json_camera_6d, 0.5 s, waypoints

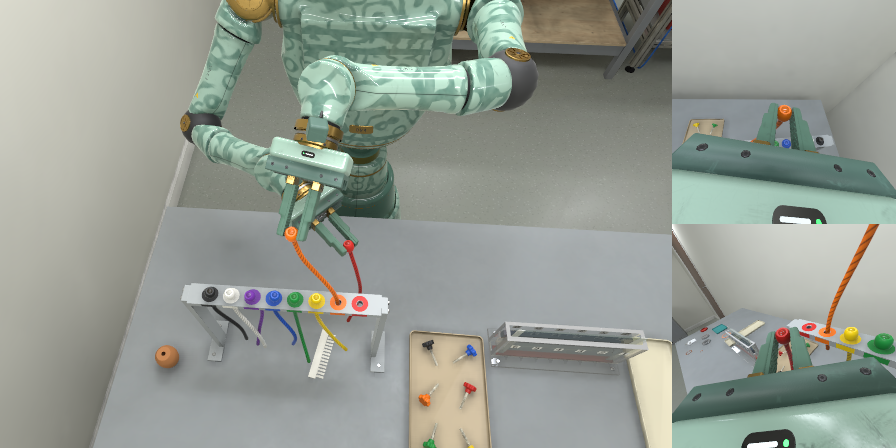R 19 39 836, 65 71 -26, -75 57 -33, 18. L -61 9 638, -26 97 3, -95 -26 17, 18. Base. Camera 1109, 0 -51 -86
{"right": {"position": [0.019, 0.039, 0.836], "rotation": [0.082, -0.415, -0.906, -0.752, 0.571, -0.329], "gripper": 0.018}, "left": {"position": [-0.061, 0.009, 0.638], "rotation": [-0.170, -0.014, -0.985, -0.952, -0.257, 0.168], "gripper": 0.018}, "base": [0.000, 0.000, 0.000]}

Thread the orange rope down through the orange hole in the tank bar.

{"right": {"position": [0.019, 0.038, 0.836], "rotation": [0.082, -0.415, -0.906, -0.752, 0.570, -0.329], "gripper": 0.000}, "left": {"position": [-0.054, 0.016, 0.646], "rotation": [-0.170, -0.013, -0.985, -0.952, -0.257, 0.168], "gripper": 0.000}, "base": [0.000, 0.000, 0.000]}
